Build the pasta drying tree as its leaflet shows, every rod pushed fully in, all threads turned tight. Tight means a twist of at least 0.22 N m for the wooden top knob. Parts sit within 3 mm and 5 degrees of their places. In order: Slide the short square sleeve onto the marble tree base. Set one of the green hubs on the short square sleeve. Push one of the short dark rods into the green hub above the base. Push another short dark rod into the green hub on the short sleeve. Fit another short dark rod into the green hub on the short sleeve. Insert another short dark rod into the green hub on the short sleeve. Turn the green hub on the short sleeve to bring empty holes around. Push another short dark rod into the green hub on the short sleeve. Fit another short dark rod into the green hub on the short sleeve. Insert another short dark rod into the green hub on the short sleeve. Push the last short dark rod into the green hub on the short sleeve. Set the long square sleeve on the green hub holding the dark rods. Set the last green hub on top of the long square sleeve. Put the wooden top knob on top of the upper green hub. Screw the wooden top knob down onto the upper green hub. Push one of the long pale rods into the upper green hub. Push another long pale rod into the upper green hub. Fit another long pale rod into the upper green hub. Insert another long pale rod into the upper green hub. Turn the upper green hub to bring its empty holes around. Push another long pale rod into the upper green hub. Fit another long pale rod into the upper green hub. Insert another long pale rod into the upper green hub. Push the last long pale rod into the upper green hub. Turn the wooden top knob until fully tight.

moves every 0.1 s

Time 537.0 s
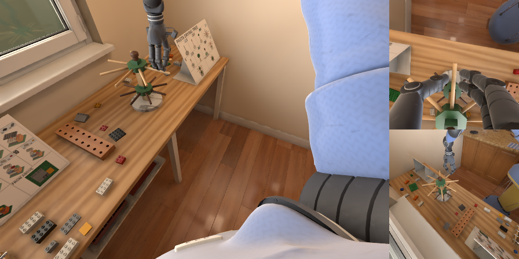C549 R460600440500600500464500407020t500478677i515520678m485521678e550481383

R500503498
R500508498500500499500e499513506
R500512498e500518509
R500513499e501518509
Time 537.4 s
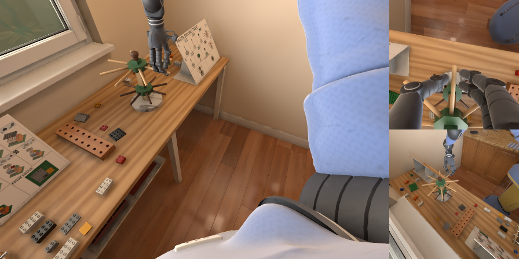C549 R461604440500600500464500407020t500478677i515520678m485521678e551485385

R500510499
R500507498
R500502500500498500500
R501499503500496500500
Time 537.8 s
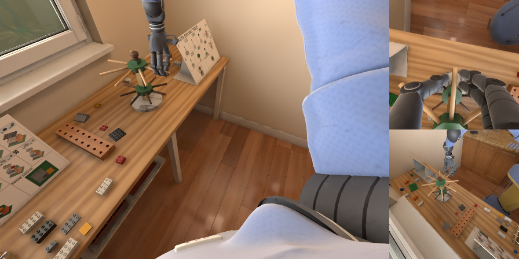C549 R461607441500600500466500406020t500478677i515520678m485521678e551488387

R501498504500496500500
hold
R500499500500499500500
R500499500500499500500
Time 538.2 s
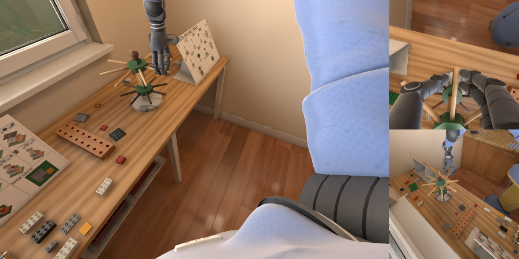C549 R461607442500600500469500405020t500478677i515520678m485521678e551488387

hold
hold
R499498496501502500500
R498498493501504500500
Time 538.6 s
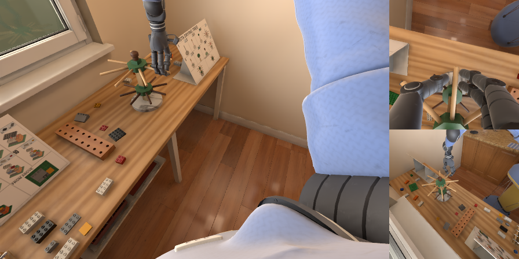C549 R461607441500600500468500405020t500478677i515520678m485521678e551488386

R498498495500503500500
hold
hold
R500499498
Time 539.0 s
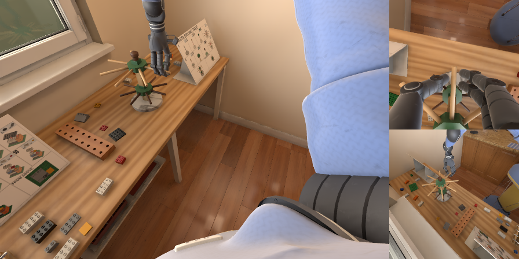C549 R461607441500600500466500406020t500478677i515520678m485521678e551488387

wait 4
R499498499
hold
hold
R499499499
hold
hold
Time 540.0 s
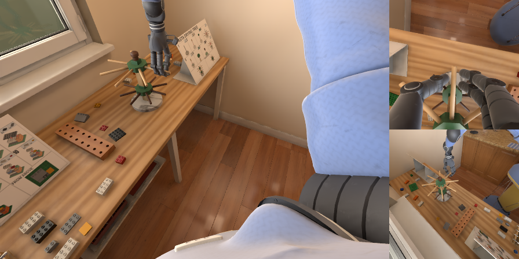C549 R461607441500600500466500406020t500478677i515520678m485521678e551488387

R500490499
R500480498
R499469497500501500500
R496466495500504500500
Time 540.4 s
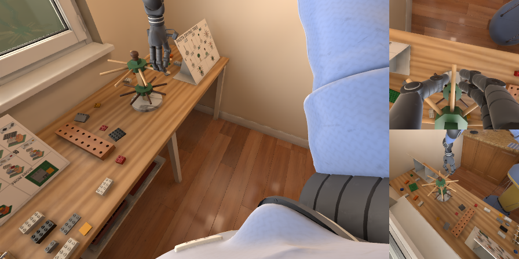C549 R461602441500600500466500406020t500478677i515520678m485521678e552485385

R487477487500513500500e492493496
R480493477500522500500e489502501
R476502473500527499500e488509505
R475503473500528500500e488511506
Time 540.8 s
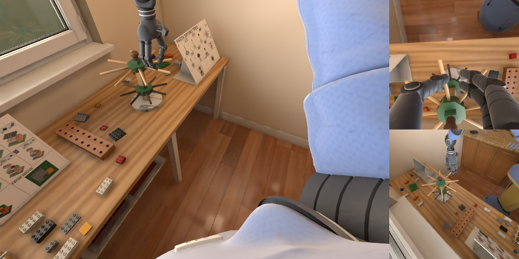C549 R453595433500600500440500420021t500478677i515520678m485521678e548483384

R476502474500527500500e487506503
R479501475500525500500e485497498
R482501479500521500500e486497498
R485501482500517500500e490504501
